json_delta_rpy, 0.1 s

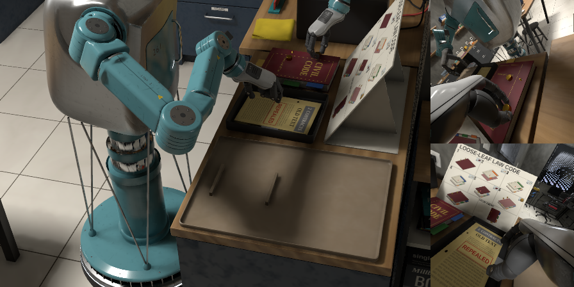R 436 -21 103, 2 33 -94, 100 -6 0, 37, tips 15 11 124, 15 82 126, 6 43 74. L 516 325 47, 0 1 -100, 56 83 1, 15, tips 15 -32 124, 24 -63 125, 6 -61 124. Base. Camera 806 -1446 1143, -27 73 -63, 95 30 -5

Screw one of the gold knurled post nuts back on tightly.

{"left": {"position": {"x": 0.5, "y": 0.1, "z": -0.4}, "rotation": {"roll": 0.0, "pitch": -0.2, "yaw": 11.8}}}
